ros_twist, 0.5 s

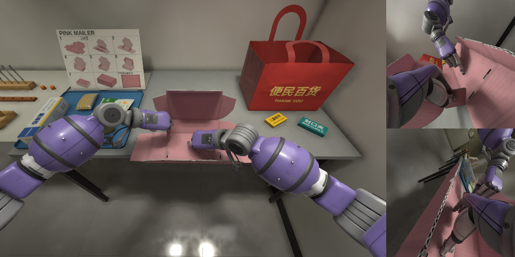R 526 -37 772, 54 -5 -84, 12 99 1, 63, tips 9 -6 124, 12 101 125, 6 44 73, -10 40 65. L 569 100 823, 54 -17 -83, 6 99 -16, 0, tips 14 -40 124, 17 -51 125, 7 -45 63, -11 -43 56. Base. Head 0 49. Camera 177 0 1265, 66 0 -75, 0 -100 0

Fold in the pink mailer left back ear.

right_twist: {linear: {x: 0.000, y: 0.000, z: 0.000}, angular: {x: 0.00, y: 0.00, z: 0.00}}
right_gripper: {position: 0.063}
right_thumb: {thumb_x: 0.000, thumb_y: 0.000, thumb_z: 0.000}
right_index: {index_x: 0.000, index_y: 0.000, index_z: 0.000}
right_middle: {middle_x: 0.000, middle_y: 0.000, middle_z: 0.000}
right_ring: {ring_x: 0.000, ring_y: 0.000, ring_z: 0.000}
left_twist: {linear: {x: -0.024, y: -0.035, z: -0.021}, angular: {x: 0.03, y: -0.04, z: 0.70}}
left_gripper: {position: 0.000}
left_thumb: {thumb_x: 0.000, thumb_y: 0.000, thumb_z: 0.000}
left_index: {index_x: 0.000, index_y: 0.000, index_z: 0.000}
left_middle: {middle_x: 0.000, middle_y: 0.000, middle_z: 0.000}
left_ring: {ring_x: 0.000, ring_y: 0.000, ring_z: 0.000}
cmd_vel: {linear: {x: 0.000, y: 0.000}, angular: {z: 0.000}}
head: {pan: 0.00, tilt: 0.00}
